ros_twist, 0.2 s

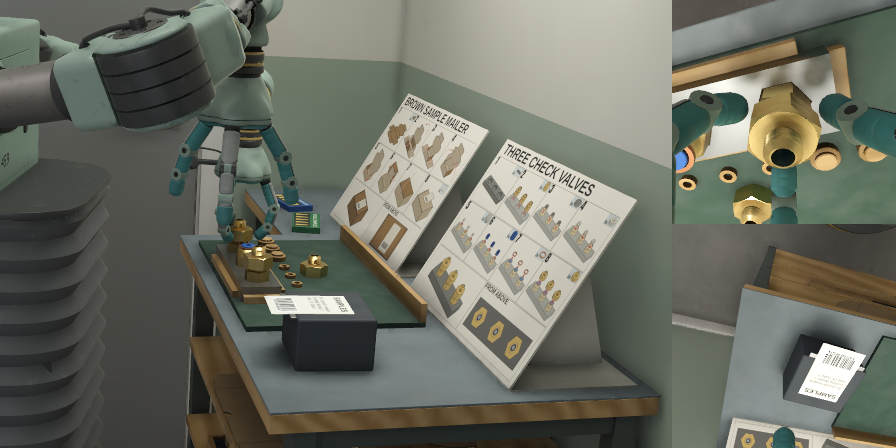R 403 -135 256, 0 0 -100, 0 100 0, 142, tips 0 -82 147, 71 41 147, -71 41 147. L 381 408 70, 0 0 -100, -51 86 0, 50, tips 0 33 147, 29 -17 147, -28 -16 147. Base. Camera 502 -1451 572, 2 97 -25, 100 0 7

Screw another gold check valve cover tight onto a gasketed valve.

right_twist: {linear: {x: 0.000, y: 0.000, z: 0.000}, angular: {x: 0.00, y: 0.00, z: 0.00}}
right_gripper: {position: 0.142}
right_thumb: {thumb_x: 0.000, thumb_y: 0.000, thumb_z: 0.000}
right_index: {index_x: 0.000, index_y: 0.000, index_z: 0.000}
right_middle: {middle_x: 0.000, middle_y: 0.000, middle_z: 0.000}
left_twist: {linear: {x: -0.001, y: 0.001, z: 0.002}, angular: {x: 0.00, y: 0.00, z: 0.14}}
left_gripper: {position: 0.050}
left_thumb: {thumb_x: 0.000, thumb_y: 0.000, thumb_z: 0.000}
left_index: {index_x: 0.000, index_y: 0.000, index_z: 0.000}
left_middle: {middle_x: 0.000, middle_y: 0.000, middle_z: 0.000}
cmd_vel: {linear: {x: 0.000, y: 0.000}, angular: {z: 0.00}}
